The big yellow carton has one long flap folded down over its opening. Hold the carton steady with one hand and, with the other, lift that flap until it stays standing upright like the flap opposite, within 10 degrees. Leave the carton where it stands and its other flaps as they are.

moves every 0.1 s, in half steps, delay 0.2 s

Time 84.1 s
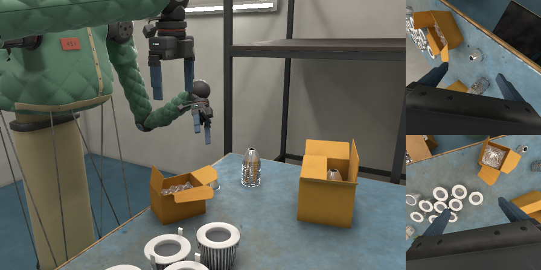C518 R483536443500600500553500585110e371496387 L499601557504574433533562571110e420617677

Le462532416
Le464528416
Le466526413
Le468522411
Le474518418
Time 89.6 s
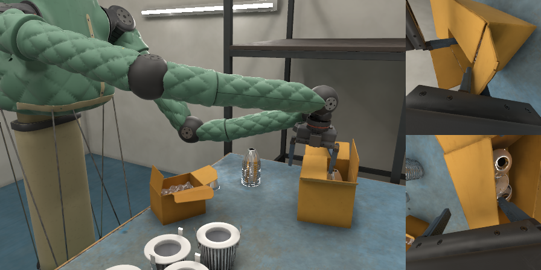C518 R582606490492600503593509465110e462527468 L608605510510552415518583553010e484601595

L498496498500500500497
L498496498500500500497
hold
L496496498500500500497
hold
hold
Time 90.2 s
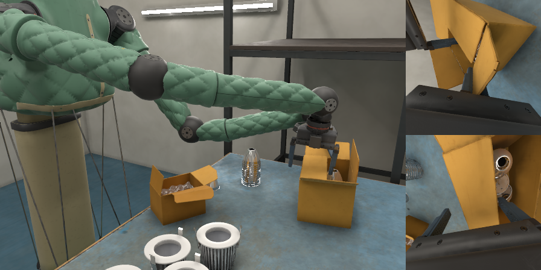C518 R582606490492600503593509465110e462527468 L608605510510552415518583553004e484601595

hold
hold
R488494503 L498498500502500500504
R480492504
R482488502
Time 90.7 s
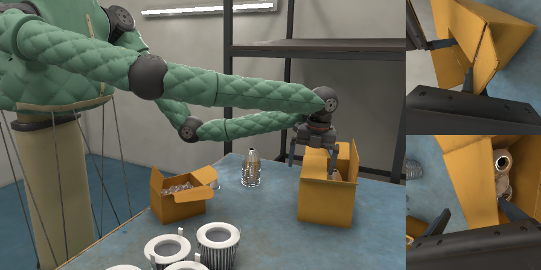C518 R581606490492600503593509465110e461527468 L608605510510552415518583553003e484601595

R490480501 L498498498
R490470503 L498498500500498500500
R489462505
R481454506
R473446509
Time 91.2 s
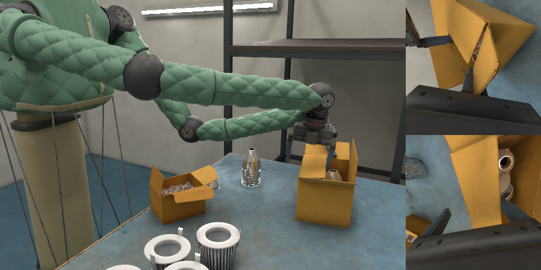C518 R579601491492600503593509465110e460525462 L608605510509552415518583553003e484601595

R465448510
R459456513
R451466516
R448472518
R448482518
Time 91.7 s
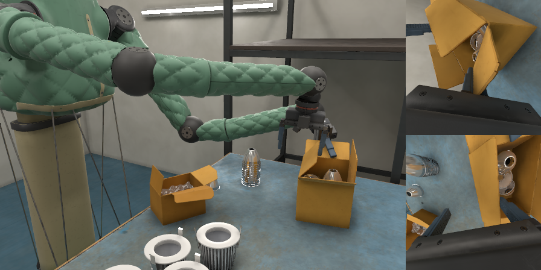C518 R571590494492600503593508465110e454521450 L608605510509552415518583553003e484601595

R450492518
R461498513
R477500507 L500498500
R486496504
R494492501
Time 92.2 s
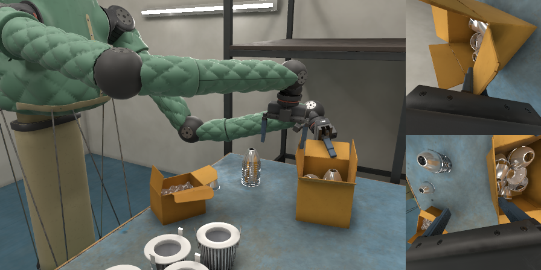C518 R560588498492600503593508465110e449521443 L608605510509552415518583553003e484601595

R504488498 L498498500
R513486494
R517476492
R517466492
R515450492
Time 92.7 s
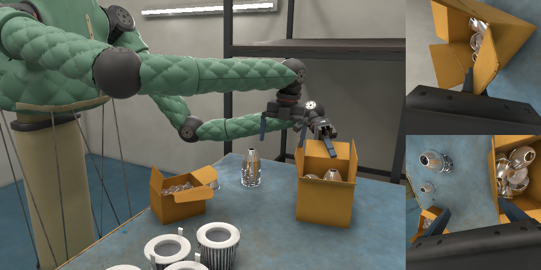C518 R561586497492600503593509465110e450520444 L608605510509552415518583553003e484601595

R509442495
R504446498
R498456498
R496474500
hold
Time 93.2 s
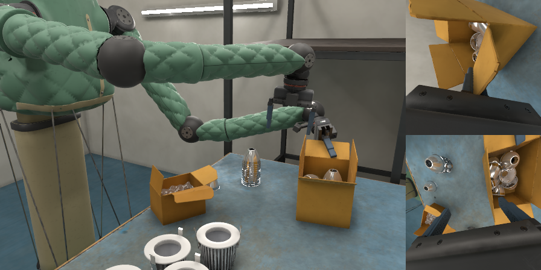C518 R565573496492600503593509465110e452513444 L608605510509552415518583553003e484601595

R498496500
hold
hold
hold
R494496499
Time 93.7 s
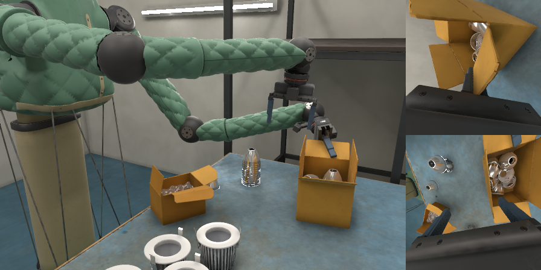C518 R565572496492600503593509465110e452512444 L608605510509552415518583553003e484601595

R494494499
hold
R496494500
R496496500
hold
R496496498 L498498500500500500521
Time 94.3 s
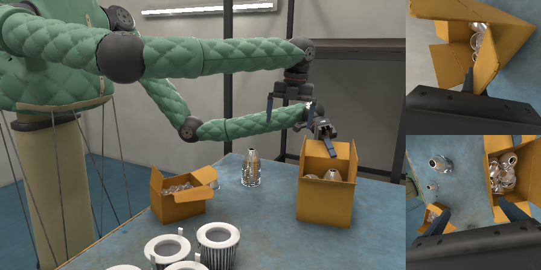C518 R564571496492600503593509465110e452512444 L608605510509552415518583553003e484601595

R496492498
R498488500 L498498500502498500527
R498484500 L498494502
R496480500 L495488509500500500503
R496478498 L495480523
R496478498498500500500 L492472539500500500506
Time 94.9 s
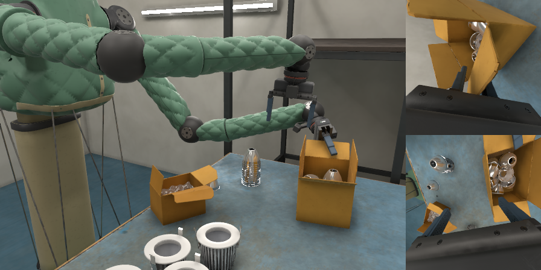C518 R564569496492600503593509465110e452511444 L608605511510552415518583553034e484601595

R496478500 L491462557
R496478500 L490452572500500500506e509500527
R496478500 L491444578e511498529
R496482498 L488446570500500500504
R498484498 L491450559
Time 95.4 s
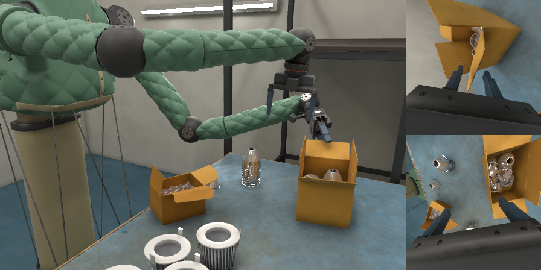C518 R564564496492600502593509465110e452508443 L607596525510552415518583553046e483603603

R498488498 L492460539
R496490498 L495468525
R496494498 L496480515
L497486506
L496494502500502500503
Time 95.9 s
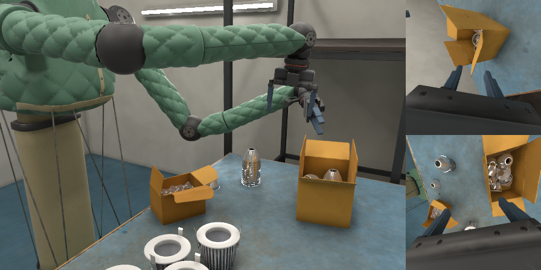C518 R564561496492600502593509465110e452507443 L605586537510552415518583553050e484603609

L498496500
hold
hold
hold
hold
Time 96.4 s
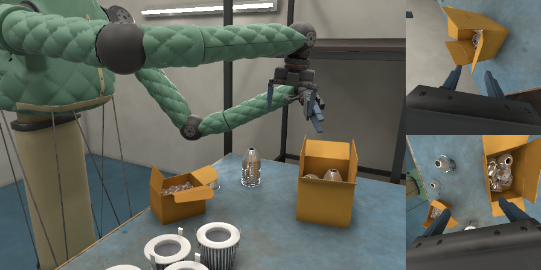C518 R564561496492600502593509465110e452507443 L605586538509552415518583553053e485603609

hold
L496494498
hold
hold
hold
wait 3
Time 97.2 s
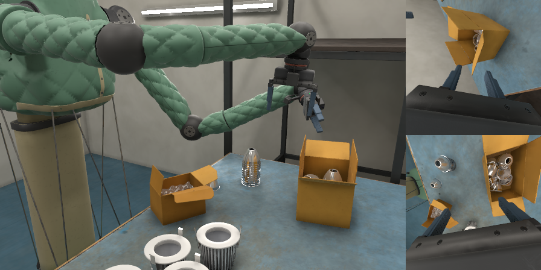C518 R564561496492600502593509465110e452507443 L605585537509552415518583553053e484603609

hold
hold
hold
hold
hold
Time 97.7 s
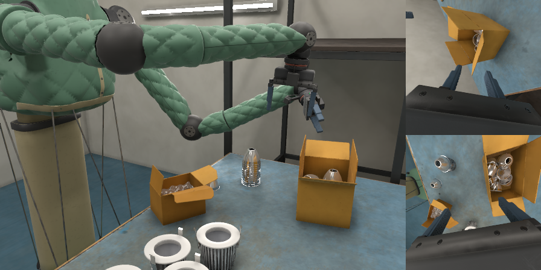C518 R564561496492600502593509465110e452507443 L605585537509552415518583553053e485603609

done
